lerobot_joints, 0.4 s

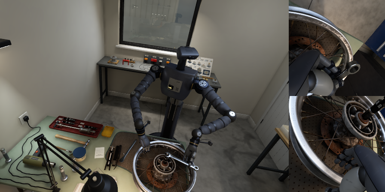R joints 62 10 -74 53 79 -60 -39, 605 -1 108, -5 -17 -98, 26 95 -18, 57, tips 15 11 124, 21 82 125, 4 83 125, -12 83 122, -27 85 109. L joints 58 61 -79 98 28 -47 -119, 654 363 229, 99 4 -9, 10 -7 99, 0, tips 15 -38 124, 21 -52 126, 3 -52 125, -13 -52 121, -27 -50 109. Torso joints 783. Base. Camera 1410 334 1157, -76 -37 -54, -49 86 11
{"right_j1.pos": 62.1, "right_j2.pos": 9.7, "right_j3.pos": -74.4, "right_j4.pos": 53.1, "right_j5.pos": 78.6, "right_j6.pos": -59.7, "right_j7.pos": -38.6, "right_grip.pos": 60, "right_thumb_x.pos": 15.1, "right_thumb_y.pos": 10.6, "right_thumb_z.pos": 124.1, "right_index_x.pos": 20.9, "right_index_y.pos": 82.4, "right_index_z.pos": 125.2, "right_middle_x.pos": 4.0, "right_middle_y.pos": 83.2, "right_middle_z.pos": 125.1, "right_ring_x.pos": -12.4, "right_ring_y.pos": 83.4, "right_ring_z.pos": 121.7, "right_little_x.pos": -27.3, "right_little_y.pos": 85.5, "right_little_z.pos": 109.0, "left_j1.pos": 58.2, "left_j2.pos": 60.6, "left_j3.pos": -78.8, "left_j4.pos": 98.3, "left_j5.pos": 27.6, "left_j6.pos": -47.4, "left_j7.pos": -118.5, "left_grip.pos": 0, "left_thumb_x.pos": 15.1, "left_thumb_y.pos": -38.3, "left_thumb_z.pos": 123.8, "left_index_x.pos": 20.9, "left_index_y.pos": -52.3, "left_index_z.pos": 125.8, "left_middle_x.pos": 3.3, "left_middle_y.pos": -51.9, "left_middle_z.pos": 125.2, "left_ring_x.pos": -12.9, "left_ring_y.pos": -51.7, "left_ring_z.pos": 121.1, "left_little_x.pos": -27.2, "left_little_y.pos": -50.3, "left_little_z.pos": 108.8, "t1.pos": 782.9, "forward.pos": 0.0, "left.pos": 0.0, "turn_left.pos": 0.0}

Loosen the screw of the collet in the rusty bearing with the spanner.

{"right_j1.pos": 61.1, "right_j2.pos": 9.2, "right_j3.pos": -74.3, "right_j4.pos": 51.6, "right_j5.pos": 78.4, "right_j6.pos": -58.6, "right_j7.pos": -39.9, "right_grip.pos": 34, "right_thumb_x.pos": 15.1, "right_thumb_y.pos": 23.6, "right_thumb_z.pos": 124.2, "right_index_x.pos": 20.9, "right_index_y.pos": 69.7, "right_index_z.pos": 125.2, "right_middle_x.pos": 4.0, "right_middle_y.pos": 70.5, "right_middle_z.pos": 125.1, "right_ring_x.pos": -12.4, "right_ring_y.pos": 70.7, "right_ring_z.pos": 121.8, "right_little_x.pos": -27.3, "right_little_y.pos": 72.0, "right_little_z.pos": 109.1, "left_j1.pos": 58.2, "left_j2.pos": 60.5, "left_j3.pos": -78.7, "left_j4.pos": 98.5, "left_j5.pos": 27.5, "left_j6.pos": -47.5, "left_j7.pos": -118.4, "left_grip.pos": 0, "left_thumb_x.pos": 18.3, "left_thumb_y.pos": -81.4, "left_thumb_z.pos": 97.7, "left_index_x.pos": 18.2, "left_index_y.pos": -22.4, "left_index_z.pos": 108.0, "left_middle_x.pos": 5.1, "left_middle_y.pos": -36.6, "left_middle_z.pos": 116.2, "left_ring_x.pos": -11.9, "left_ring_y.pos": -47.8, "left_ring_z.pos": 119.1, "left_little_x.pos": -26.2, "left_little_y.pos": -49.0, "left_little_z.pos": 108.2, "t1.pos": 783.0, "forward.pos": 0.0, "left.pos": 0.0, "turn_left.pos": 0.0}
